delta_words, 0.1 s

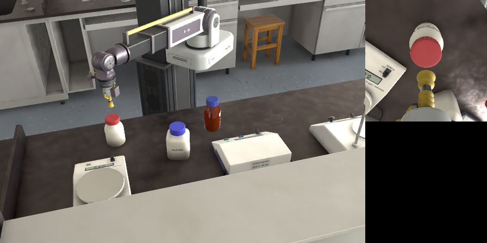R -318 803 1230, -1 100 -2, 36 2 93, 40. Camera 1837, -2 59 81, 100 4 0

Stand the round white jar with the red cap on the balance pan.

R down 4 away 2 tipaway 1 ccw 1
